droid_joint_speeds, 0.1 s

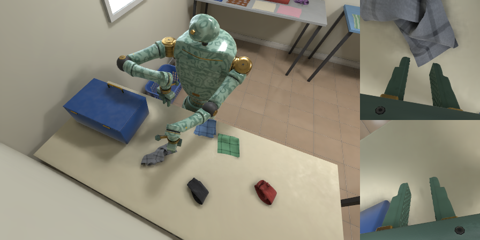R joints 101 38 -87 129 -128 113 69, 389 -124 120, 1 0 -100, 26 97 0, 28. L joints 71 -14 -17 51 64 -142 0, 627 46 49, -1 -1 -100, -98 -20 1, 29. Torso joints 228. Base. Camera 990 243 960, -51 -23 -83, -42 91 1

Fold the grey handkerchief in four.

[0.00, 0.01, 0.00, 0.00, 0.00, 0.00, 0.00, 0.75, 0.00, -0.04, 0.04, -0.06, -0.02, -0.03, 0.68, 0.74, -0.001, 0.000, 0.000, 0.00]
